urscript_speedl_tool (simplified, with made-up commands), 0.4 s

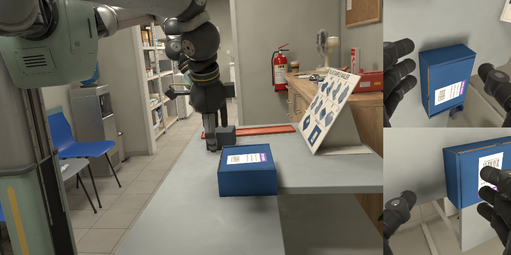R 34 189 746, 6 91 42, 15 -42 90, 69, tips 0 -44 145, 23 43 147, 0 43 147, -23 42 147. L 56 184 1165, 48 86 -16, 85 -50 -13, 69, tips 0 44 145, 23 -43 147, 0 -43 147, -23 -43 147. Base. Camera 393, -2 22 97, 99 10 0

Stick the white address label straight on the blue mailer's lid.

right: speedl(in_tool([0.003, -0.003, -0.002, 0.00, 0.00, 0.00]), a=5)
right: rq_move(114)
right: set_thumb([0.000, 0.000, 0.000])
right: set_index([0.000, 0.000, 0.000])
right: set_middle([0.000, 0.000, 0.000])
right: set_ring([0.000, 0.000, 0.000])
left: speedl(in_tool([-0.003, -0.001, -0.002, 0.00, 0.00, 0.00]), a=5)
left: rq_move(115)
left: set_thumb([0.000, 0.000, 0.000])
left: set_index([0.000, 0.000, 0.000])
left: set_middle([0.000, 0.000, 0.000])
left: set_ring([0.000, 0.000, 0.000])
set_base([0.000, 0.000, 0.000])
